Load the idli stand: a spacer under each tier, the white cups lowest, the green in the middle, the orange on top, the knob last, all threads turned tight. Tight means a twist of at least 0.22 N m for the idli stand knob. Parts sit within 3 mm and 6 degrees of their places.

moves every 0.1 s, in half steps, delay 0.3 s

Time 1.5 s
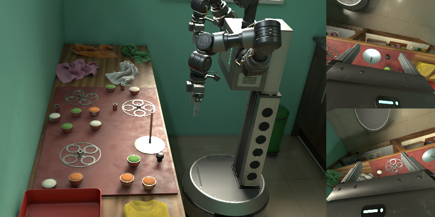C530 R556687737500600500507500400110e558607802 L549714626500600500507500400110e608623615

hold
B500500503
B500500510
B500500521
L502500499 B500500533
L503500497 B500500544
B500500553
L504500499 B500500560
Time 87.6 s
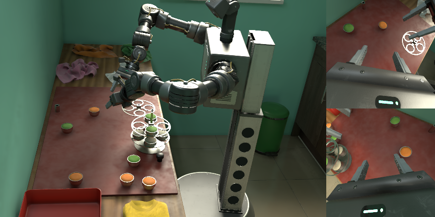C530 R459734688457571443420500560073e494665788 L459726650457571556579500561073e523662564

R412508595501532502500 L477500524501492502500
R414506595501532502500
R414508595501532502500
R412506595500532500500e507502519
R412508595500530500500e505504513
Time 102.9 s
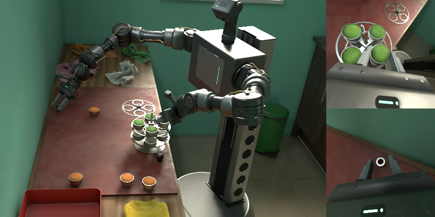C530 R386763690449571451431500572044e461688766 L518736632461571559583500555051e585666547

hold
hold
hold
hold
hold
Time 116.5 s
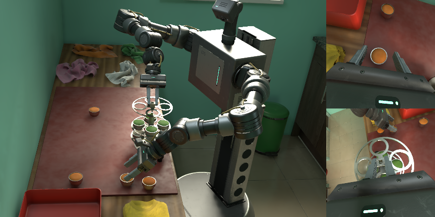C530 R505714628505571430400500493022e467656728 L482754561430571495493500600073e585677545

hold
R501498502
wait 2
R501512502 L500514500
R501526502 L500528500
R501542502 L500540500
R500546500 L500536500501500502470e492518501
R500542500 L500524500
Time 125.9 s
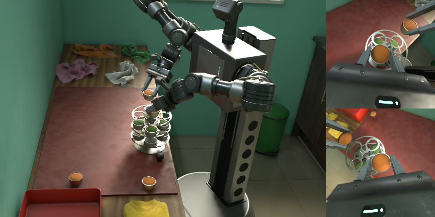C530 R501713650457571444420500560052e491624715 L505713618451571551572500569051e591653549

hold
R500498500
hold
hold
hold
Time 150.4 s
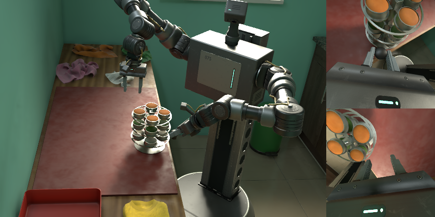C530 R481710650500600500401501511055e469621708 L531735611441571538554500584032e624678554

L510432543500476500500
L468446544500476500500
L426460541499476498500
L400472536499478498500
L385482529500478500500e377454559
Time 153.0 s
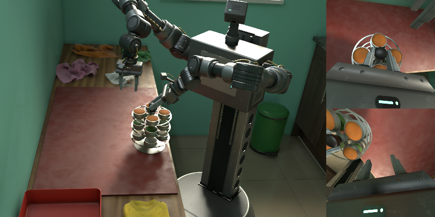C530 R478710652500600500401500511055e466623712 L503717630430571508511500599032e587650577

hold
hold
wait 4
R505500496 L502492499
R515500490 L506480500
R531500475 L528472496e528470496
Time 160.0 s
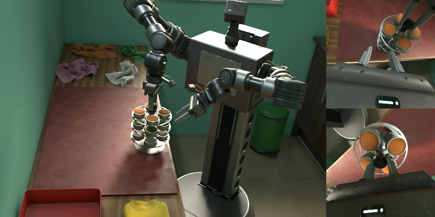C530 R505719630500600500451500413032e481622683 L531717608430571508511500599048e621655559

R500500500500624500500e489512498
R500502500498622501500
R500502500498624501500
R500502500500624500500e489514498
R500502500500626500500
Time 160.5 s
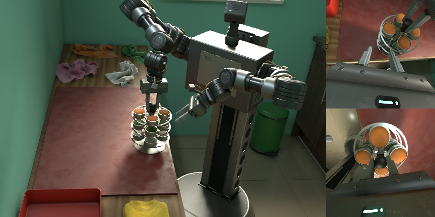C530 R505719630500600500400500497032e478626683 L531717608430571508511500599048e621654559

R500502500500624500500
R500502500500624500500e490514497
R498502501500622500500
R498502501500624500500
R498502501500626500500e490514497
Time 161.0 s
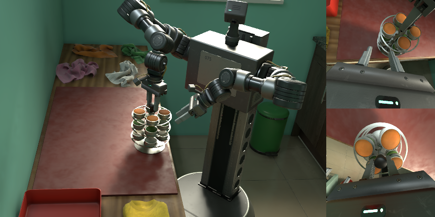C530 R505719630500600500446500584032e476629682 L531717608430571508511500599048e621655560

R498502501500626500500
R498502501500624500500
R498502501500624500500e490512497
R498502501500624500500e500498500
R498502501500622500500e505490502
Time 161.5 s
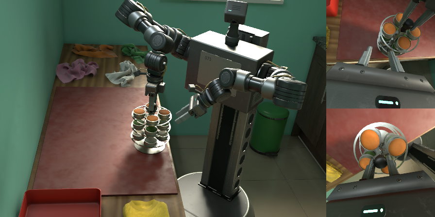C530 R505719630500600500544500590032e474632681 L531717608430571508511500599048e621655560

R498502501500620500500
R498502501500608500500
R499502503500584500500e496508500
R499502503500550500500
R501502502500520500507
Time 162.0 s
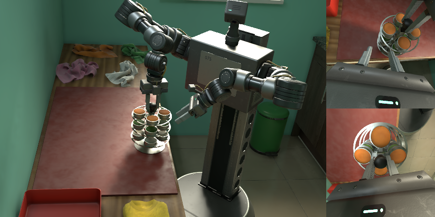C530 R505719630500600500600500510032e473633681 L531717608430571508511500599048e621655559

R501502502500504500500
hold
R500500500
hold
hold
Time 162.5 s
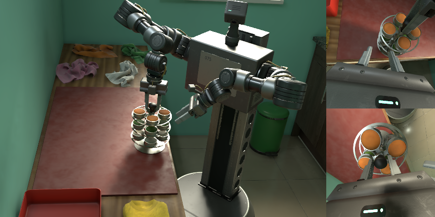C530 R505719630500600500598500479039e473633681 L531717608430571508511500599048e621655560

hold
R500500500500454500500
R500498500500406500500
R500498500500378500500e510484503
R500498500500376500500
R500498500500374500500
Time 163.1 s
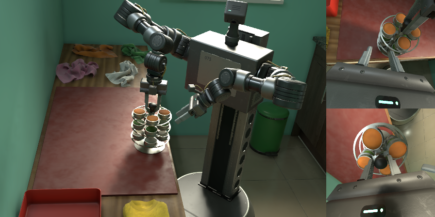C530 R505719630500600500600500507039e473633681 L531717608430571508511500599048e621655560

R501500502500374500500e510484505
R500500500500374500500
R500500500500374500500
R502500499500374500500e511486502
R500498500498374501500
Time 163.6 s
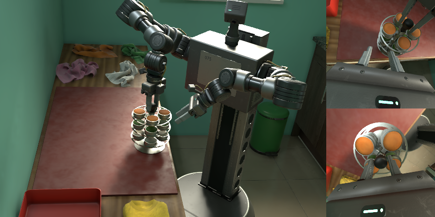C530 R505719630500600500544500590039e476629682 L531717608430571508511500599048e621655559

R500498500498374501500
R499500503500374500500e512486504
R500500500500374500500
R500500500500374500500
R502500499500374500500e513484501
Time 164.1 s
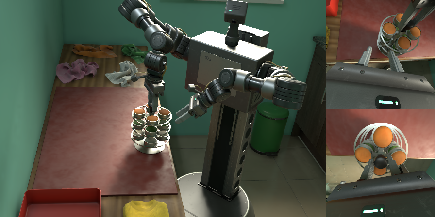C530 R505719630500600500445500583039e478626683 L531717609430571508511500599048e621655560

R500500500500374500500
R500498500500374500500
R501500502500376500500
R500500500500376500500e516484503
R500500500500374500500
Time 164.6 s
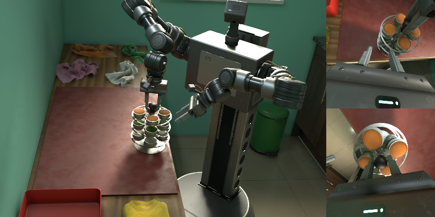C530 R505719630500600500400500493039e481622683 L531717608430571508511500599048e621655559

R500498500500374500500
R500500500500374500500
R500500500500374500500
R498500501500374500500e501500502
R500500500500374500500
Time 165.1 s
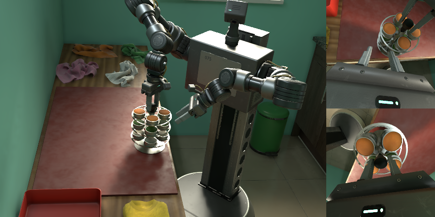C530 R505719630500600500455500411039e485619683 L531717608430571508511500599048e621655559

R500500500500382500500
R500500500500420500500
R501498502500464500500
hold
R500500500500500500497
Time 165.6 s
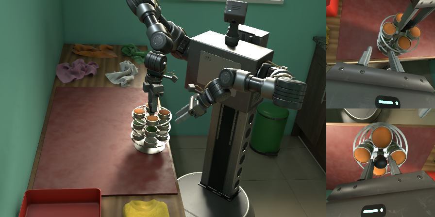C530 R505719630500600500543500410039e485619684 L531717608430571508511500599048e621655560

R500500500500502500496
hold
hold
R500500500500500500497
hold
R500500500500504500500
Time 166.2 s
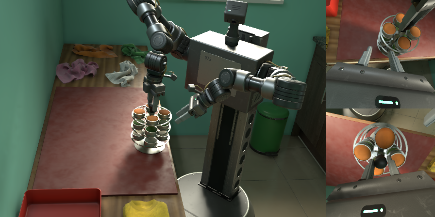C530 R505719630500600500549500413035e486618684 L531717608430571508511500599048e621655560

R500500500500528500497
R500500500500556500500
R500500500500588500496e491508499
R500500500500610500508
R500500500500620500500
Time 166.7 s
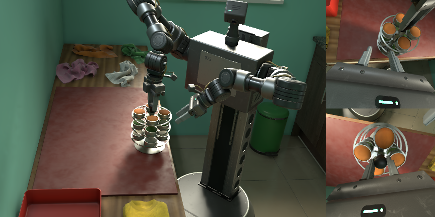C530 R505719630500600500540500408033e485619684 L531717608430571508511500599048e621655560

R500500500500624500500e485512499
R500502500499624498500
R500502500500624500500
R500502500500624500500e487512499
R500502500500624500500
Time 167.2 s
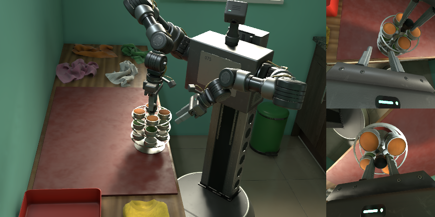C530 R505719630500600500451500413033e482622683 L531717608430571508511500599048e621655560

R500502500500622500500
R500502500500624500500
R500502500500624500500e489512498
R500502500500624500500
R500502500500624500500
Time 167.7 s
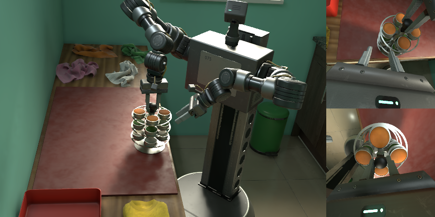C530 R505719630500600500400500497033e479625683 L531717608430571508511500599048e621655559

R500502500500624500500e490514497
R500502500500624500500
R500502500500624500500
R500502500500622500500e490514497
R500502500500624500500
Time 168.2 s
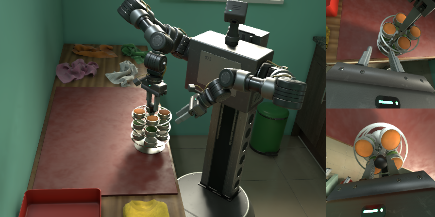C530 R505719630500600500446500584033e476628682 L531717609430571508511500599048e621655560

R500502500500624500500
R500502500500626500500e490512497
R500502500500624500500
R500502500500622500500
R500502500500624500500e498502501
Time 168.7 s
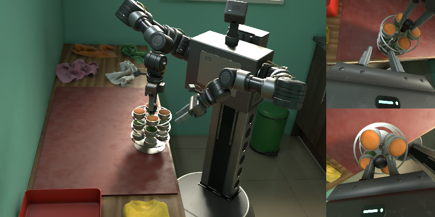C530 R505719630500600500544500590033e474632681 L531717608430571508511500599048e621655560

R500502500500622500500e505492502
R500502500500608500500
R500502500500584500500
R500502500500550500500 L500500500
R500502500500522500510
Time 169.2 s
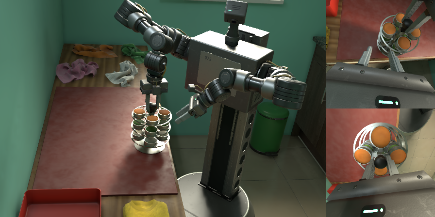C530 R505719630500600500600500510033e474632681 L531717609430571508511500599048e621655560

R500502500500504500506
hold
R500502500
hold
hold
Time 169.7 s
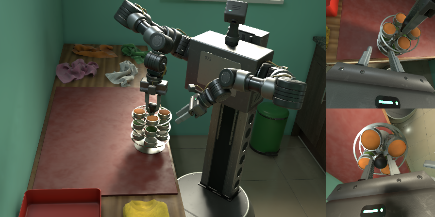C530 R505719630500600500598500479040e473633681 L531717609430571508511500599048e621655560

hold
R500498500500454500500e508488503
R500498500500408500500
R500498500500378500500
R501498502500374500500e508484505
R500498500500374500500
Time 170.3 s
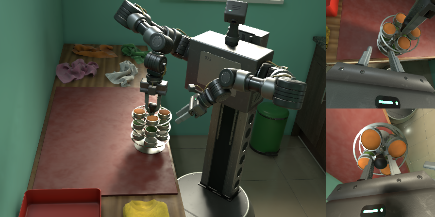C530 R505719630500600500600500497039e474632681 L531717608430571508511500599048e621655560

R500498500498374501500
R500500500500374500500e510484505
R501500502500374500500
R500498500500374500500
R502498499500372500500
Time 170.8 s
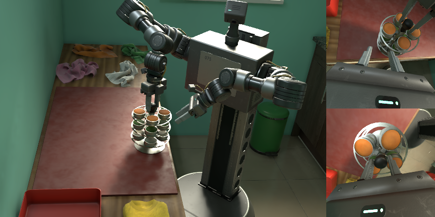C530 R505719630500600500553500585039e476629682 L531717608430571508511500599048e621655560

R500500500500374500500e514484503
R500500500500376500500
R500500500498376501500
R501500502498374501500e512484504
R501500502500374500500
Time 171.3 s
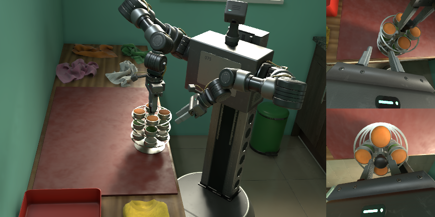C530 R505719630500600500453500588039e479625683 L531717609430571508511500599048e621655560

R500498500500374500500
R500500500500374500500
R500500500500376500500e516484503
R500500500500374500500
R500498500500374500500
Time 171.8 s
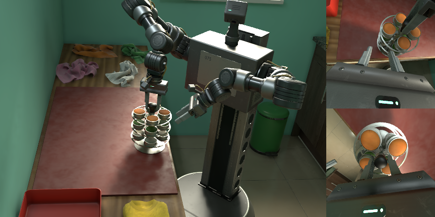C530 R505719630500600500400500504039e481622683 L531717609430571508511500599048e621655559

R500500500500374500500
R500500500500374500500
R500500500500374500500e503498501
R500500500500374500500
R500500500500374500500
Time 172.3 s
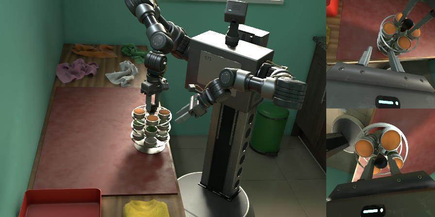C530 R505719630500600500446500416039e485619683 L531717609430571508511500599048e621655559

R500500500500382500500
R501500502500420500500
R500500500500464500500
hold
R500498500500500500497
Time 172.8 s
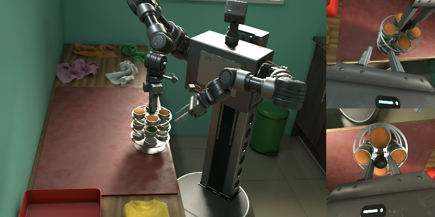C530 R505719630500600500542500409039e486618684 L531717609430571508511500599048e621655560

R501498502500500500496
hold
R500500500
R500500500500500500497
hold
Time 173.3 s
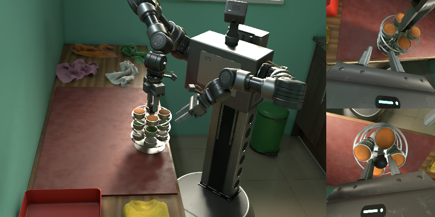C530 R505719630500600500550500413035e486618684 L531717608430571508511500599048e621655560

R500500500500506500500
R500500500500528500500
R500500500500556500500
R500502500500588500500e491508499
R500502500500610500500
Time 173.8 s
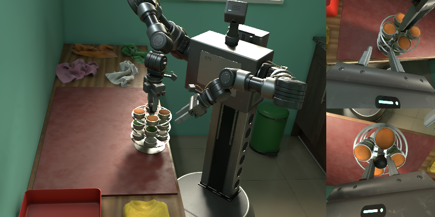C530 R505719630500600500547500412033e486618684 L531717609430571508511500599048e621655560

R500502500500620500500
R500502500500622500500
R500502500500622500500e487512499
R500502500500624500500
R500502500500624500500
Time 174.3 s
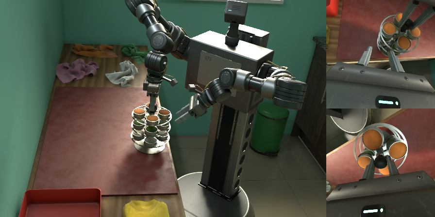C530 R505719630500600500469500405033e483621683 L531717609430571508511500599048e621655560

R500502500500624500500e484514497
R501502502500624500500
R501502502500624500500
R501502502500624500500e489512498
R501502502500624500500
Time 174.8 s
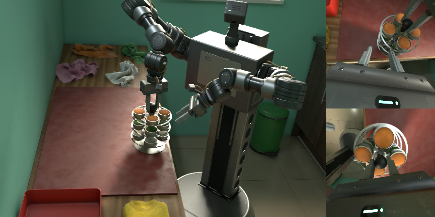C530 R505719630500600500403500477033e480624683 L531717609430571508511500599048e621654560

R501502502500624500500
R501502502500624500500e489516498
R501502502500624500500
R501502502500624500500
R503502501500624500500e490514495
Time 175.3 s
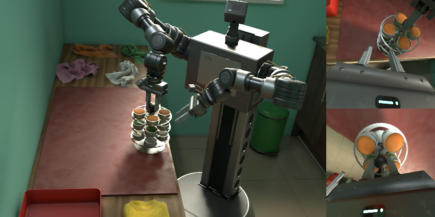C530 R505719630500600500430500571033e477627682 L531717608430571508511500599048e621655559

R503502501500624500500
R502502499500624500500e492512497
R502502499499624498500
R502502499499624498500
R502502499500624500500e490512497
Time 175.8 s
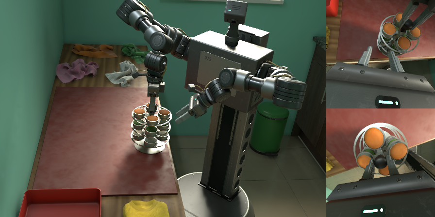C530 R505719630500600500525500597033e475631681 L531717609430571508511500599048e621655559

R500504500500624500500
R500504500500622500500
R500504500499606498500e500500500
R500504500500584500500e510486503
R500502500500550500500
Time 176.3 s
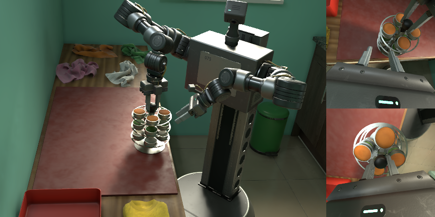C530 R505719630500600500596500529033e473634681 L531717609430571507511500599048e621655560

R500502500500522500506
hold
hold
hold
hold
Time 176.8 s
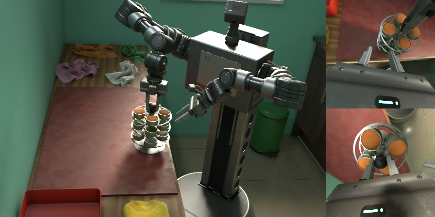C530 R505719630500600500598500479033e474632681 L531717609430571508511500599048e621655560

hold
R500500500500454500500
R500498500500406500500e509486501
R500498500500378500500
R502498499500374500500
R503500501500374500500e511486502
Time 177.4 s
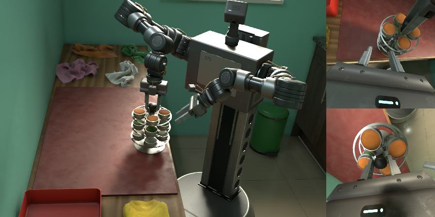C530 R505720630500600500600500497039e474632681 L531717609430571508511500599048e621655560

R500498500500374500500
R500498500500376500500
R500500500500374500500e512486504
R500500500500374500500
R500500500498374501500
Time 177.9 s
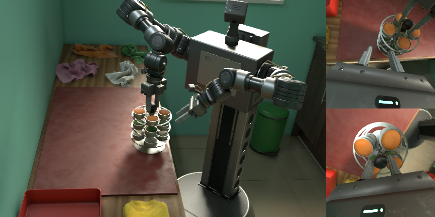C530 R505719630500600500553500585039e476628682 L531717609430571508511500599048e621654559

R500498500498374501500e512484504
R499500503500374500500
R501500502500376500500
R500500500500374500500e513486501
R500500500498376501500
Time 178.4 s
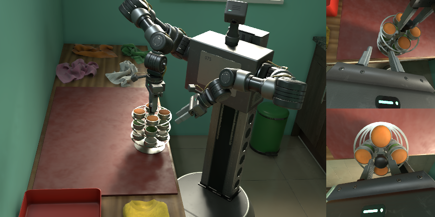C530 R505719630500600500453500588039e479625683 L531717608430571508511500599048e621654560

R500498500500374500500
R501500502500374500500e515486501
R500500500500374500500
R500500500498374501500
R500500500500374500500e518486502
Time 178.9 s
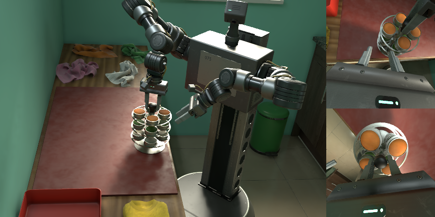C530 R505719630500600500400500504039e482621683 L531717609430571508511500599048e621654559

R500500500500376500500
R500498500500374500500e502500499
R500498500500374500500
R500500500500374500500
R500502500500374500500
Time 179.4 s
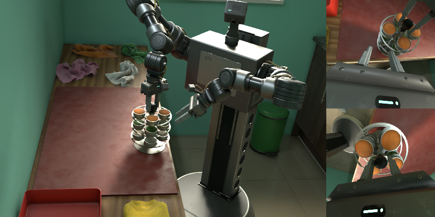C530 R505719630500600500446500416039e486619684 L531717609430571508511500599048e621655560

R502500499500382500500
R500500500500420500500
hold
R498500501500492500500
R498498501500500500497
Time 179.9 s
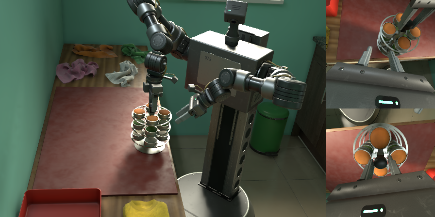C530 R505719630500600500542500409039e487618683 L531717609430571508511500599048e621655559

R500498500500500500496
hold
R503500501500500500497
hold
R500500500500500500497
